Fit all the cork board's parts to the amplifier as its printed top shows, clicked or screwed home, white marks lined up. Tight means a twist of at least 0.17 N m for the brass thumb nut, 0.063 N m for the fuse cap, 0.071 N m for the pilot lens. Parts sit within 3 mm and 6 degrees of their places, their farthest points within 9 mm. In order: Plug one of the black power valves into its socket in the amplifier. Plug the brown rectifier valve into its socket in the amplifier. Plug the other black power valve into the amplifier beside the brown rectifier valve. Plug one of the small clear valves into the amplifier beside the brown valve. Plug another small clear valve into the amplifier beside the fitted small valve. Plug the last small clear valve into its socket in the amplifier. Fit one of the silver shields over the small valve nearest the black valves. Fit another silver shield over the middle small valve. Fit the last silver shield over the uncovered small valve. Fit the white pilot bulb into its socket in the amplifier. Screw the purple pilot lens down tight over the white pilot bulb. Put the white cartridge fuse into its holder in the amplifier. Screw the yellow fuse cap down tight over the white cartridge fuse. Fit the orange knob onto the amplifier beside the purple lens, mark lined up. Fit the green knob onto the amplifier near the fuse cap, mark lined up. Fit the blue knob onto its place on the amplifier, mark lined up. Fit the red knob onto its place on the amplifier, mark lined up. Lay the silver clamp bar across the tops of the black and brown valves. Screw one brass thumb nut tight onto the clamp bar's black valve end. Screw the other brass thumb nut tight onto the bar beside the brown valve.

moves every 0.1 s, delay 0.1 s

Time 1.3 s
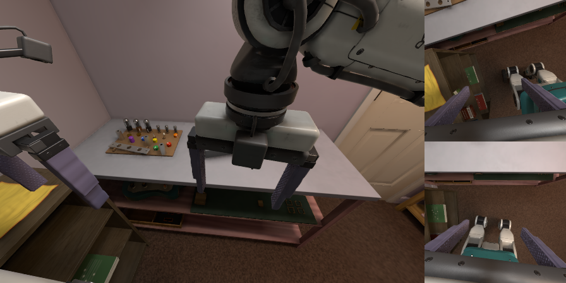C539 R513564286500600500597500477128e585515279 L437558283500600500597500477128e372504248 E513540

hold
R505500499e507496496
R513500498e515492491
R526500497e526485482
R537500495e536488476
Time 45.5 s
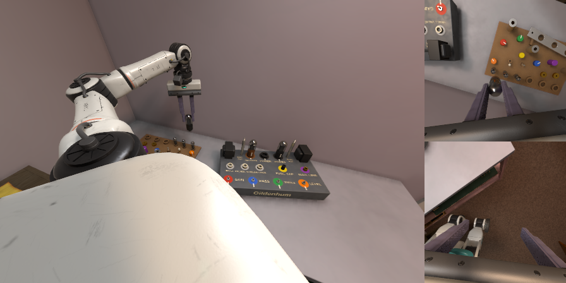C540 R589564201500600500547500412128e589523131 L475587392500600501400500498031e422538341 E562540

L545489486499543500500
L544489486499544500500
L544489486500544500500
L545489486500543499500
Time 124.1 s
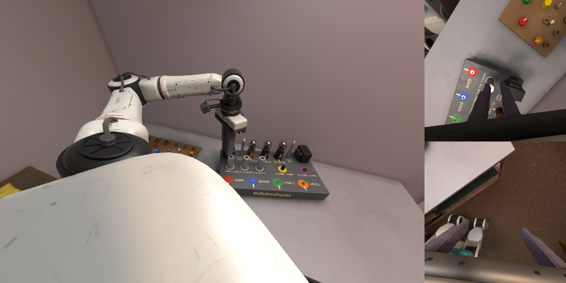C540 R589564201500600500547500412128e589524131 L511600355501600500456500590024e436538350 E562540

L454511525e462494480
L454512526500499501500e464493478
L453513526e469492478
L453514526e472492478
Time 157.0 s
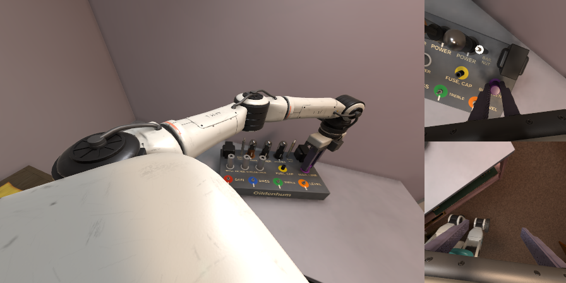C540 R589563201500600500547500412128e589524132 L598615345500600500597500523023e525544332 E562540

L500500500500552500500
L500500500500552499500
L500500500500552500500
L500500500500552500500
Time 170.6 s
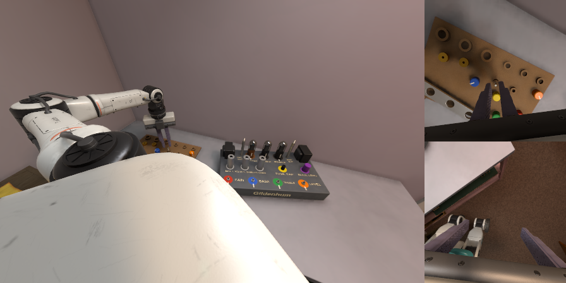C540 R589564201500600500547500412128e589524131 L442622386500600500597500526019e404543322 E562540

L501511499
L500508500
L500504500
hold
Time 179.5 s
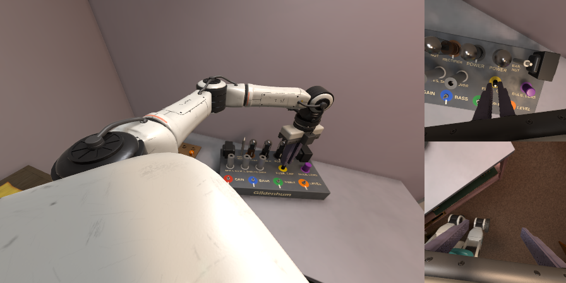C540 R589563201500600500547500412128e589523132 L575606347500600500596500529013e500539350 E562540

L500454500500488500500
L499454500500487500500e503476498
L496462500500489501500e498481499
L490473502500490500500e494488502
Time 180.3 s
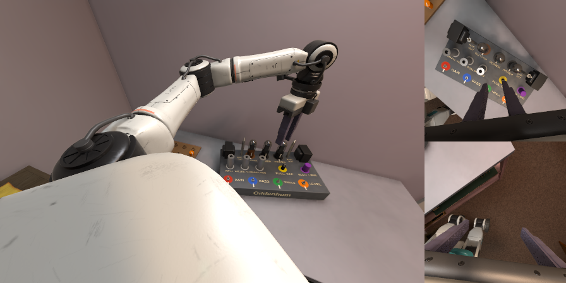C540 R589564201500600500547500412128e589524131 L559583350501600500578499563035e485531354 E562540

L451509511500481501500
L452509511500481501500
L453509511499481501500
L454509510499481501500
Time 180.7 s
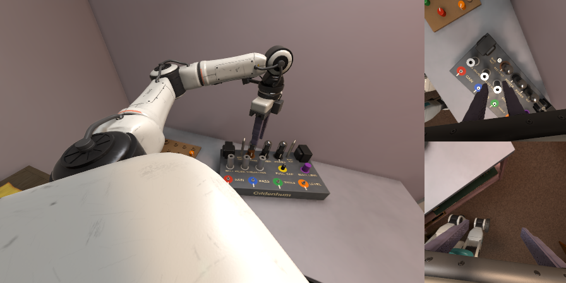C540 R589564201500600500547500412128e589524131 L538587355500600500556500583035e464534356 E562540

L455508510500481500500
L455508510500481500500
L455508510500481501500
L456508510499482501500
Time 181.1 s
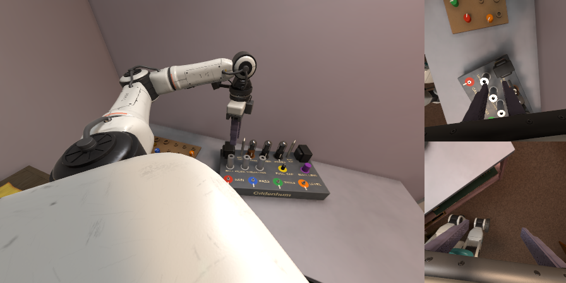C540 R589564201500600500547500412128e589524131 L520591359501600500533499595035e449536354 E562540

L456508510499482501500
L456508510500481500500
L456508510500481500500
L455508509500481501500e465506477
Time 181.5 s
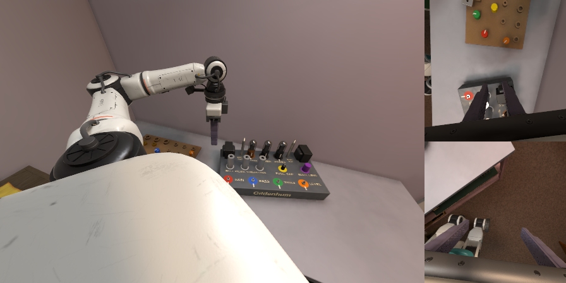C540 R589564201500600500547500412128e589524132 L498595364501600500501500600035e426538344 E562540

Re501502501 L454508510500481501500e467507476
L454508511500482501500e469506474
L453508511500482500500e472503473
L451509510500481500500e473503471
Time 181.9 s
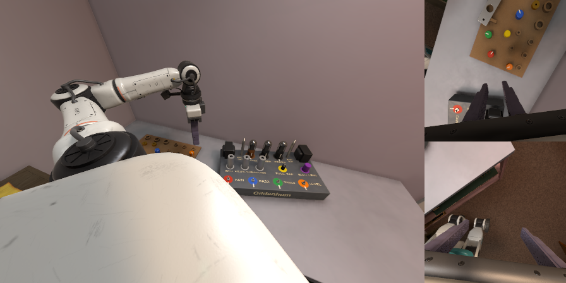C540 R589564201500600500547500412128e589524132 L478598368501600500472500596035e412541332 E562540

L449510511500481501500e477503472
L448510512500482501500e479503472
L450512511500483500500e482504473
L453516510500484500500
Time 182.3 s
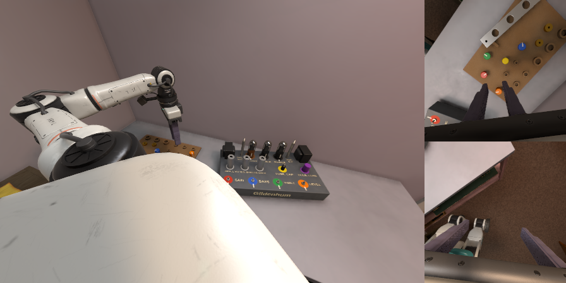C540 R589564201500600500547500412128e589524132 L458603372500600500449500586035e404542323 E562540

L465521508500486501500
L479526505500489501500
L491532503501491501500e498505496
L498536501501491500500e500508499
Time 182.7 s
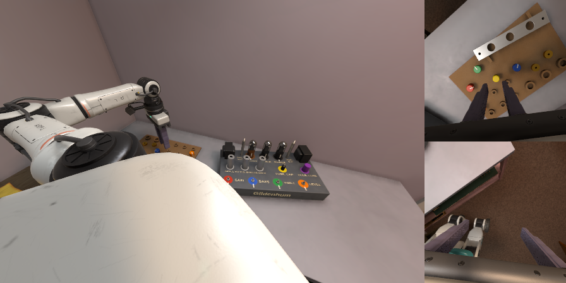C540 R589564201500600500547500412128e589524132 L444613375500600499433501575035e400543315 E562540

L500529500500493500500
L501519500500496500500
L501510500
L500503500
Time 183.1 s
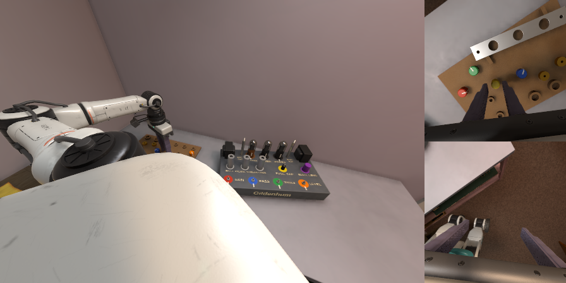C540 R589564201500600500547500412128e589524132 L444624375500600499427500568035e400545316 E562540

hold
hold
L500507500500498500500
L500515501500496500500
L500516501500497500500
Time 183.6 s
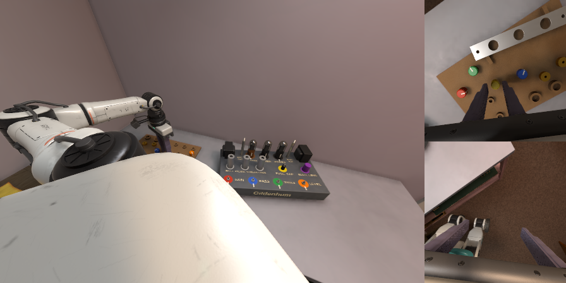C540 R589564201500600500547500412128e589524132 L444626375500600500426500567035e400545316 E562540

L501512501
L501506500
hold
hold
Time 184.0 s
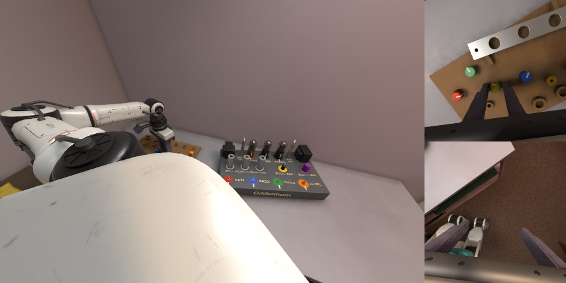C540 R589564201500600500547500412128e589524132 L444631375500600500424500565035e401545317 E562540

L499500500500500500465
hold
L500501500
hold
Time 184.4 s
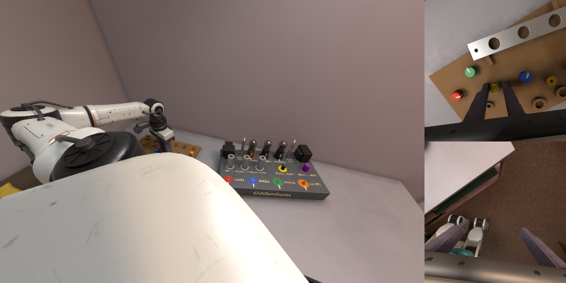C540 R589564201500600500547500412128e589524132 L444631375500600500424500565023e401545317 E562540

hold
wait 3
L500493500e499502498
L500485500500499500500e498502496
L500475500500497500500e497498495
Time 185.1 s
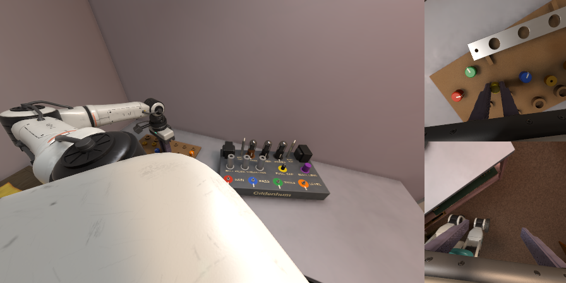C540 R589564201500600500547500412128e589524132 L444629375500600500424500566022e401546317 E562540

L502468499500494500500e498496497
L513469496500491500500
L525473494500489501500
L538478492499487501500
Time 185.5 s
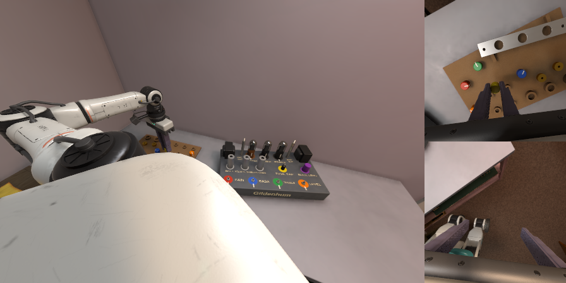C540 R589564201500600500547500412128e590524132 L447617375501600501419500558022e400545316 E562540

L548482490499485500500e515500524
L552486489500484499500e519501527
L552487489500482499500e521498528
L551488488499481500500e525496530
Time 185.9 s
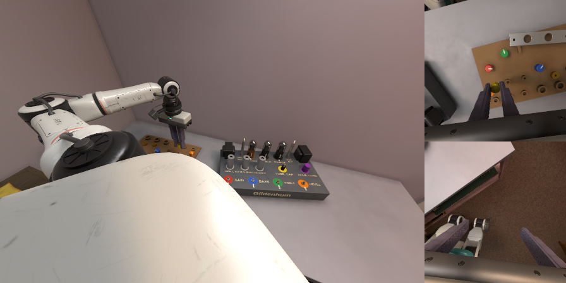C540 R589564201500600500547500412128e589524132 L466609371500600500408500539022e406544326 E562540

L551488489500481500500e528495530
L549489489500481499500
L548488489500481499500
L547488490500481499500
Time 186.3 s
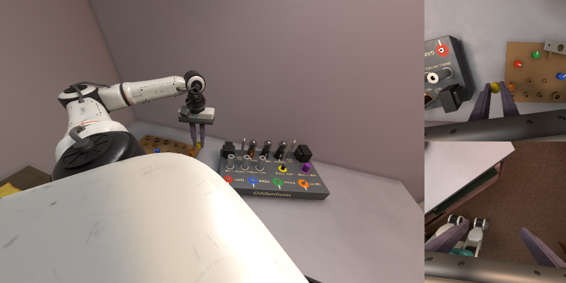C540 R589564201500600500547500412128e589524132 L491603365500600500400500508022e423540342 E562540

L546489490500481500500
L546490490499481500500
L546489490500480499500
L545489490500480499500
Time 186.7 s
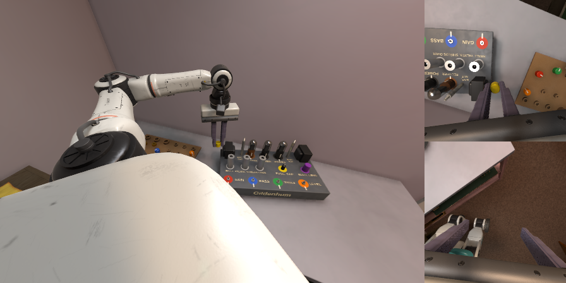C540 R589564201500600500547500412128e589524132 L509598361499600500401499483022e436538350 E562540

L545489490500481499500
L546489490500481499500e543488509
L546489489500481500500e545489507
L546488490500481500500e546491504
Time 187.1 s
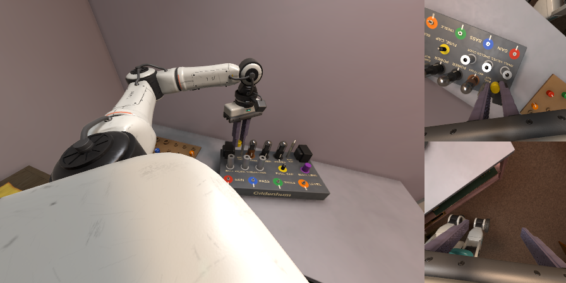C540 R589564201500600500547500412128e590524132 L529594357500600500411500455022e455534355 E562540

L547490489500481499500e547490500
L549489489501481499500
L550487489501481499500
L550489489500482499500
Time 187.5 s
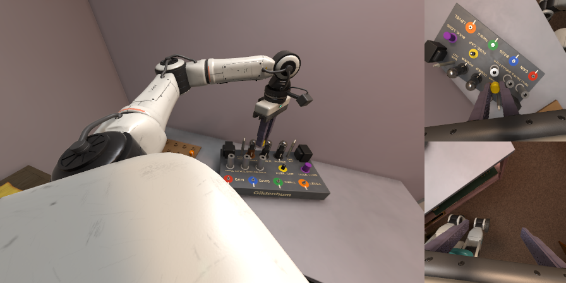C540 R589563201500600500547500412128e590524132 L553587351499600500430500428022e482528355 E562540

L548493489500483499500
L541500491500486500500
L531508493500489500500
L517522497500490499500
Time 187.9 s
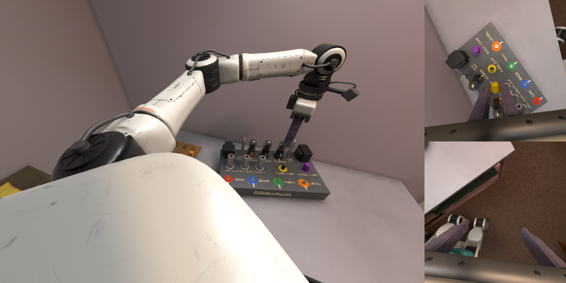C540 R589563201500600500547500412128e589524132 L573586347499600500449499414022e500527349 E562540

L506534500501490499500
L500540501500490499500
L500540500500491499500
L500532500500493500500
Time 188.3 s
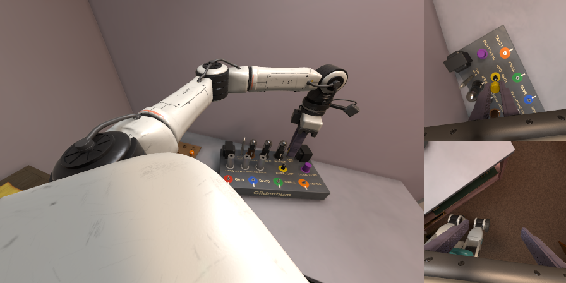C540 R589563201500600500547500412128e590524132 L576600347500600500463500407022e501534349 E562540

L500521500500495500500
L500510500
hold
hold
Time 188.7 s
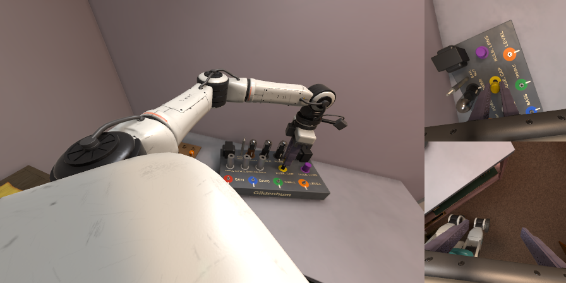C540 R589563201500600500547500412128e590524132 L576608347500600500469500405022e501536349 E562540

L499502500
L499504500
L499506501
L500507501
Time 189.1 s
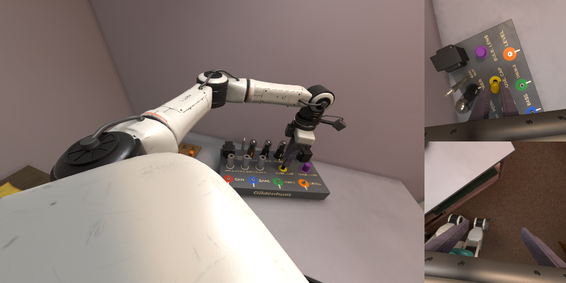C540 R589563201500600500547500412128e589524132 L575609347500600500469500405022e501537350 E562540

L500509500
L500509499
L500505500
L500503500
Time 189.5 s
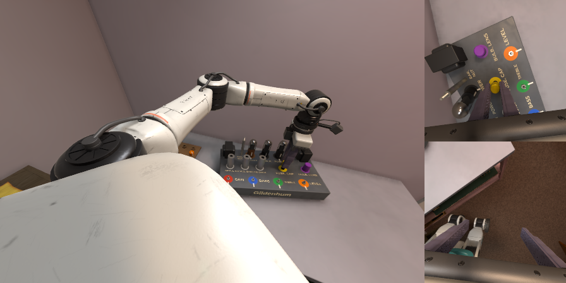C540 R589563201500600500547500412128e590524132 L575612347500600500469500405022e501538350 E562540

hold
hold
L500503500500508500500
L500503500500518500500
L500501500500532500500
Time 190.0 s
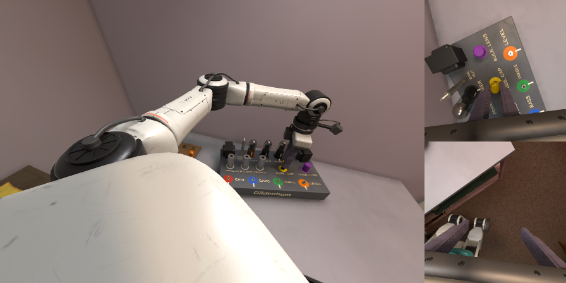C540 R589563201500600500547500412128e590524132 L575613347500600500464500407022e501538350 E562540

L500501501500545500500
L500501501500551500500e500498500
L500501501500552500500
L500501501500553500500
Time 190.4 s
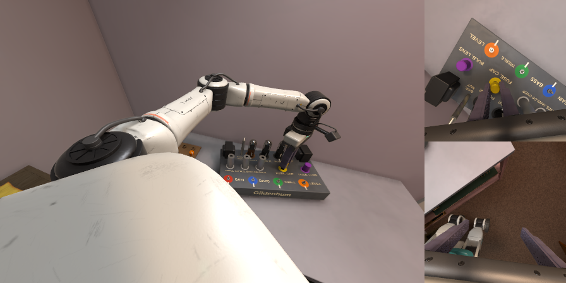C540 R589564201500600500547500412128e589524132 L575614347500600500412500453022e501539350 E562540

L500501501500553500500
L500501501500552500500
L500501501500552500500
L500500501500553500500
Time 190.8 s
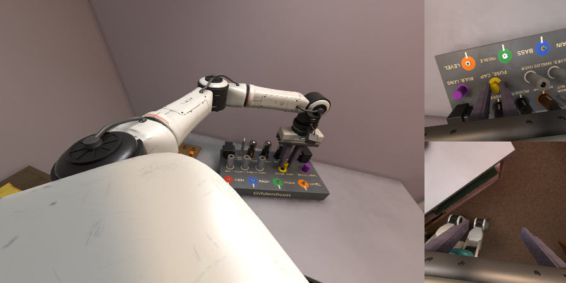C540 R589564201500600500547500412128e589524132 L575614347500600500405500531022e501539350 E562540

L500500501500553500500
L500500501500552500500
L500500501500552500500
L500500501500552500500e500496501
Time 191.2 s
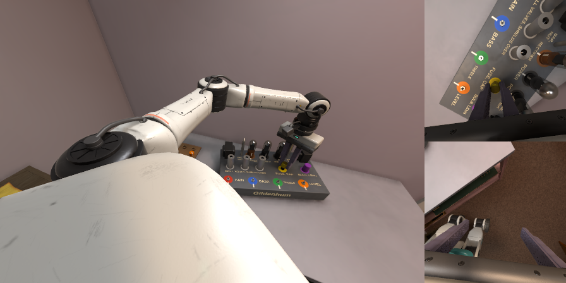C540 R589564201500600500547500412128e589524132 L575614347500600500456500590022e501540350 E562540

L500500501501553499500
L500500501501553499500
L500500501500552500500
L500500501500552500500
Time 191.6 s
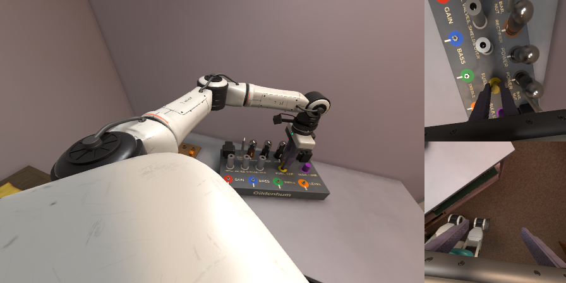C540 R589563201500600500547500412128e589524132 L575614347500600500534500594022e501539350 E562540

L500500501501553500500
L500500501501553500500
L500500501500552500500
L500500501500552500500
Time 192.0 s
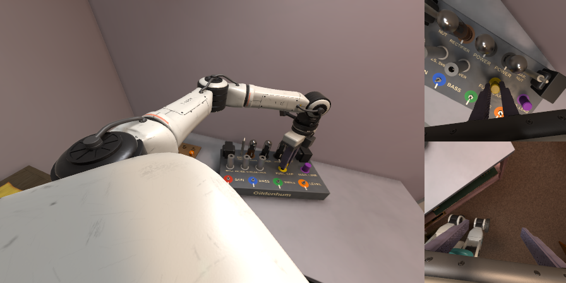C540 R589564201500600500547500412128e589524132 L575614347500600500591500541022e501540350 E562540

L500500501501553499500
L500500501500553499500
L500500501500552500500e500497500
L500500501501552500500
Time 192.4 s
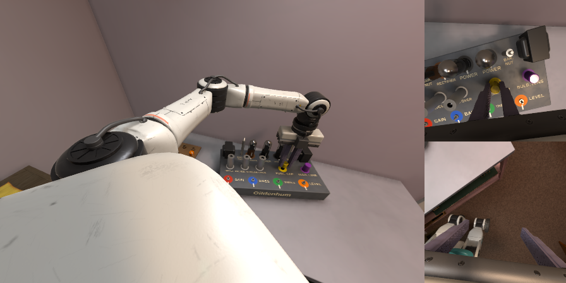C540 R589564201500600500547500412128e589524132 L575614347500600500593500463022e501540350 E562540

L500500501500552500500
L500500501500553500500
L500500501500549499510
L500499501500530499507
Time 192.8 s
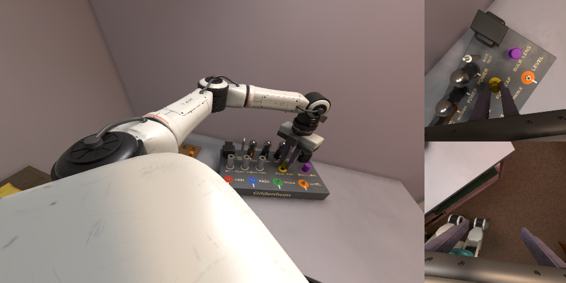C540 R589564201500600500547500412128e589524132 L575614347500600500539500408022e501540350 E562540

L500499501500510500500
hold
L500499499500500500500
L500500499
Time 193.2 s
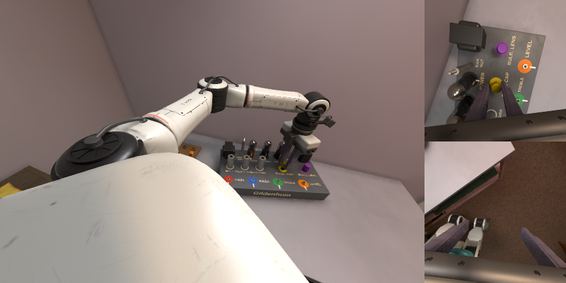C540 R589564201500600500547500412128e589524132 L575614347500600500523500403029e501540350 E562540

hold
hold
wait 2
L500500500500496500500
L500500500500477500500
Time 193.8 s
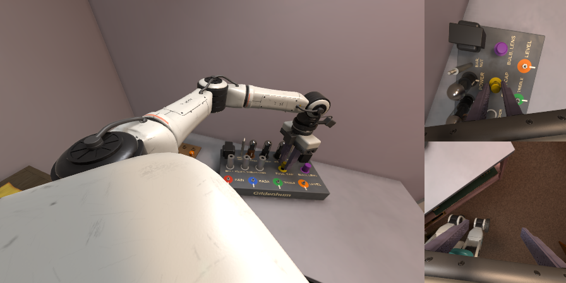C540 R589564201500600500547500412128e589524132 L575614347500600500522500403029e501540350 E562540

L500500500500457500500
L500500499500448500500
L500500499500447500500e501497500
L500500500500447500500
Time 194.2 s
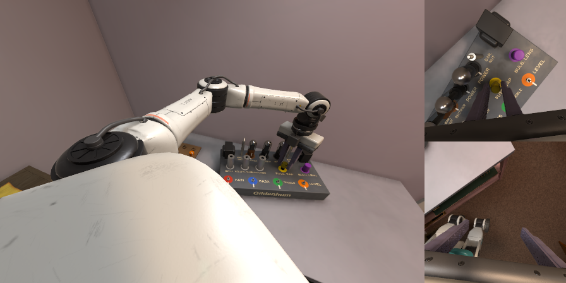C540 R589564201500600500547500412128e589524132 L575614347500600500570500428029e501540350 E562540

L501500500500446500500
L500500500500446500500
L500500500500447500500
L500500500500447499500
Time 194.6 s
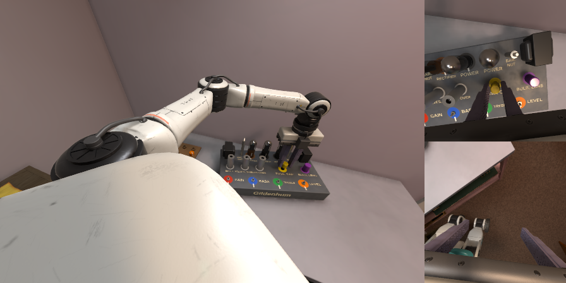C540 R589564201500600500547500412128e589524132 L575614347499600500599500512029e501540349 E562540

L500500500500446499500
L500500500500446500500e501497500
L500500500499446500500
L500499500500446500500
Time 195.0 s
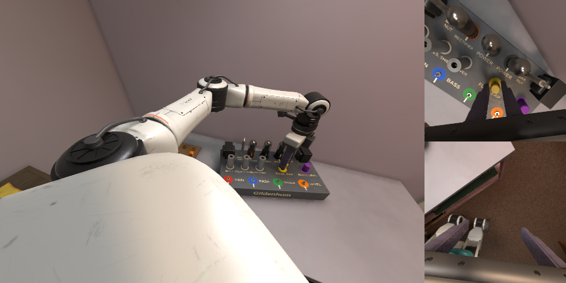C540 R589564201500600500547500412128e589524132 L575614347500600500559500580029e501539350 E562540

L499500501500447500500
L500500500500447500500
L500500500500446500500
L501500500500446500500
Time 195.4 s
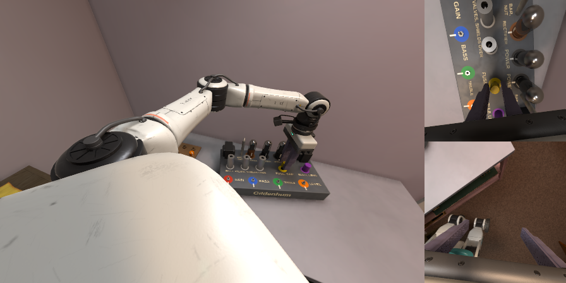C540 R589564201500600500547500412128e589524132 L575614347500600500482500598029e501539350 E562540

L500500500500446500500e500496501
L500500500500447500500
L500500500500447500500
L500500500500446500500
